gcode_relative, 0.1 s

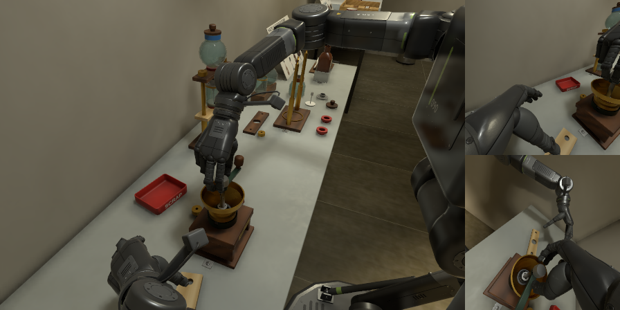R 458 50 210, 0 -1 -100, 12 99 -1, 40, tips 15 19 124, 24 75 125, 6 74 125, -10 40 66, -21 39 60. L 518 253 161, -5 -56 -83, -92 34 -17, 96, tips 15 12 123, 21 -106 124, 4 -106 125, -13 -107 122, -28 -104 102. Base. Camera 311 547 650, 20 -79 -58, -96 -26 2

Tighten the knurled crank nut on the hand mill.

T1 G91 G1 X0.0 Y0.0 Z0.0 A0.3 B0.1 C8.8 S40.0
